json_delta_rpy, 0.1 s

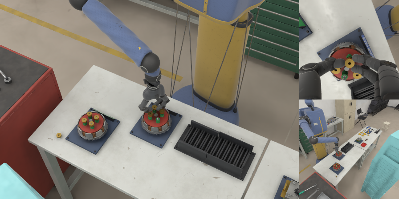R 612 77 105, -1 0 -100, -92 39 0, 15, tips 0 -21 158, 15 17 160, -15 16 160. Base. Camera 1534 888 1749, -46 -41 -79, -65 76 -3

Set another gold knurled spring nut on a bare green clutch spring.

{"arm": {"grip": 0.13, "thumb": {"thumb_x": 0.0, "thumb_y": -1.6, "thumb_z": 0.2}, "index": {"index_x": 0.0, "index_y": 2.4, "index_z": 0.1}, "middle": {"middle_x": 0.0, "middle_y": 1.1, "middle_z": 0.1}}}
